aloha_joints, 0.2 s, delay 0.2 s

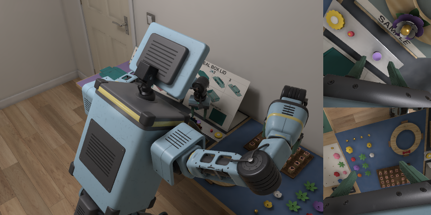R joints 33 117 16 105 122 -100 21, 378 -463 1127, 0 0 -100, 0 100 0, 110. L joints 115 20 -89 92 -94 90 -76, 514 53 866, 0 1 -100, -52 86 0, 56. Torso joints 374. Base. Camera -448 -772 1917, 51 60 -62, 75 -66 -3
[2.004, 0.342, -1.556, 1.605, -1.649, 1.566, -1.335, 0.51, 0.579, 2.046, 0.273, 1.827, 2.125, -1.746, 0.358, 1.00, 0.374, 0.000, 0.000, 0.000]

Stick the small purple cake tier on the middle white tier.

[1.958, 0.340, -1.584, 1.589, -1.694, 1.523, -1.345, 0.51, 0.579, 2.045, 0.273, 1.827, 2.125, -1.746, 0.358, 1.00, 0.374, 0.000, 0.000, 0.000]
